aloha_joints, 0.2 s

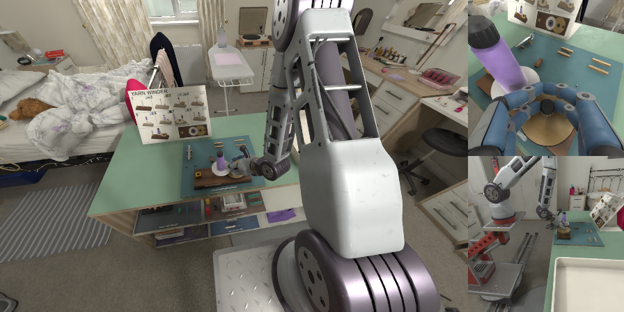R joints 3 50 144 -32 -62 80, 696 95 876, 64 44 -63, 57 -82 0, 0, tips 18 -8 141, 18 2 139, -18 19 146, -18 -15 145. Torso joints 488. Base. Head -10 49. Camera 248 176 1456, 65 -11 -75, -17 -98 0
[0.050, 0.870, 2.521, -0.558, -1.089, 1.396, 0.00, 0.018, -0.008, 0.141, 0.018, 0.002, 0.139, -0.018, 0.019, 0.146, -0.018, -0.015, 0.145, 0.488, 0.000, 0.000, 0.000, -0.176, 0.855]

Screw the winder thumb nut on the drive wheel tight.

[0.016, 0.875, 2.541, -0.464, -1.124, 1.409, 0.00, 0.018, 0.000, 0.137, 0.018, -0.009, 0.132, -0.018, -0.014, 0.129, -0.018, 0.014, 0.130, 0.488, 0.000, 0.000, 0.000, -0.176, 0.857]
